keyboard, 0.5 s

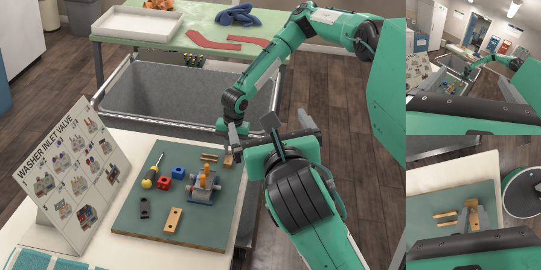R 132 977 1310, 0 100 0, 97 0 -23, 19. L 126 433 663, -8 7 99, 97 -21 9, 110. Base. Camera 1028, 2 57 82, 100 -4 0

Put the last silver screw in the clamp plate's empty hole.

R> f2 x12
